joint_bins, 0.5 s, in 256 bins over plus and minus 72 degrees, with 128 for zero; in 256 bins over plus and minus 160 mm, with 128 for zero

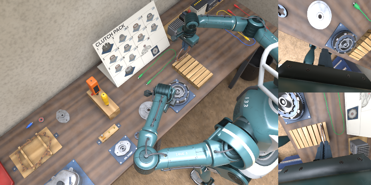R joints 82 21 -74 73 79 -98 -40, 552 -102 164, 2 2 -100, 100 0 2, 3. L joints 100 59 -104 121 98 -73 78, 382 192 145, -2 -20 -98, 32 -93 18, 0. Torso joints 406. Base. Camera 82 597 1328, 34 -27 -90, -68 -74 -4

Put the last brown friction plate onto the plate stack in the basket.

133 116 130 123 128 125 134 0 128 128 128 128 128 128 128 1 128 128 128 128
